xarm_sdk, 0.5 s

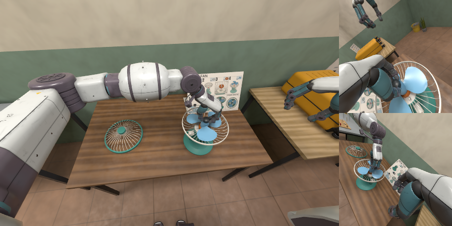R 425 -511 421, 0 1 -100, 87 49 0, 54, tips 21 21 153, 34 95 155, 9 95 154. L 532 -222 255, 1 -1 -100, 15 99 -1, 23, tips 22 -37 153, 34 -80 154, 9 -80 154. Camera 168 -5 761, 64 -5 -77, -7 -100 0
right.set_servo_cartesian([424.9, -511.3, 420.9, 179.7, -0.5, 119.4])
right.set_gripper_position(385)
right.move_thumb(21.0, 20.9, 153.1)
right.move_index(34.1, 95.0, 154.8)
right.move_middle(9.0, 95.4, 154.3)
left.set_servo_cartesian([531.8, -221.7, 255.1, -179.7, 0.9, 171.3])
left.set_gripper_position(162)
left.move_thumb(22.2, -37.2, 152.9)
left.move_index(33.7, -80.0, 154.3)
left.move_middle(9.2, -80.5, 154.2)

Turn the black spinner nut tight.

right.set_servo_cartesian([425.0, -511.5, 421.0, 179.7, -0.5, 119.4])
right.set_gripper_position(387)
right.move_thumb(21.2, 21.2, 153.0)
right.move_index(34.1, 94.5, 154.8)
right.move_middle(9.0, 94.9, 154.2)
left.set_servo_cartesian([532.7, -224.1, 255.8, -180.3, 0.4, 121.1])
left.set_gripper_position(55)
left.move_thumb(22.6, -49.3, 149.6)
left.move_index(33.0, -75.1, 152.6)
left.move_middle(9.0, -74.6, 151.4)
